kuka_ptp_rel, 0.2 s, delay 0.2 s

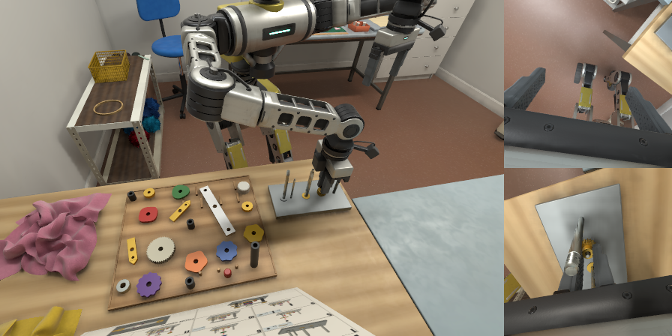R joints 90 25 -103 89 -90 77 -3, 471 -88 51, 0 0 -100, 92 -39 0, 14. L joints 111 49 -87 116 111 -100 69, 362 178 256, 0 0 -100, 0 -100 0, 110. Torso joints 356. Base. Camera 741 -510 571, -59 40 -71, 54 84 2

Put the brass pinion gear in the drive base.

R: PTP_REL {A1 -0.06, A2 -0.03, A3 -0.04, A4 -0.07, A5 -0.05, A6 -0.08, A7 -0.02}
R: GRIP(28.2)
